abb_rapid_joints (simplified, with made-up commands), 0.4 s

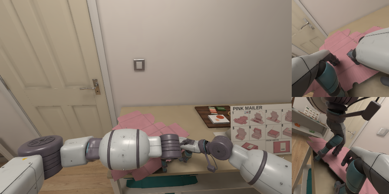R joints 28 61 -25 119 73 -36 -18, 582 -225 832, 18 27 -95, 65 69 32, 39, tips 22 17 145, 22 99 146, 8 54 93. L joints 89 15 -92 110 36 -105 116, 574 -119 828, -8 -3 -100, -91 -41 8, 119, tips 21 14 152, 30 -130 153, 6 -131 154. Torso joints 471. Base. Camera 207 -11 1455, 85 -11 -52, -13 -99 0
T_ROB_R: MoveAbsJ [28.5,60.7,-24.7,119.3,72.9,-35.6,-17.7], v10, fine, tool0;
T_ROB_R: g_MoveTo 38.9;
T_ROB_R: Set_thumb [21.6,17.3,144.6];
T_ROB_R: Set_index [22.2,98.7,146.4];
T_ROB_R: Set_middle [8.2,54.3,93.4];
T_ROB_L: MoveAbsJ [88.9,15.2,-92.5,110.1,35.7,-105.3,115.6], v10, fine, tool0;
T_ROB_L: g_MoveTo 119.0;
T_ROB_L: Set_thumb [21.2,13.7,151.7];
T_ROB_L: Set_index [29.9,-129.9,153.4];
T_ROB_L: Set_middle [5.9,-130.8,154.1];
Set_torso [471.0];
Set_base [0.0,0.0,0.0];

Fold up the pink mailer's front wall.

T_ROB_R: MoveAbsJ [28.5,60.3,-25.0,118.4,73.2,-35.3,-18.8], v30, fine, tool0;
T_ROB_R: g_MoveTo 38.8;
T_ROB_R: Set_thumb [21.8,17.9,144.4];
T_ROB_R: Set_index [22.2,98.9,146.4];
T_ROB_R: Set_middle [8.2,54.5,93.2];
T_ROB_L: MoveAbsJ [87.8,16.1,-91.3,109.1,38.0,-102.5,114.1], v20, fine, tool0;
T_ROB_L: Set_thumb [21.3,13.7,151.7];
T_ROB_L: Set_index [29.5,-130.0,153.9];
T_ROB_L: Set_middle [6.9,-123.7,158.1];
Set_base [0.0,0.2,0.0];
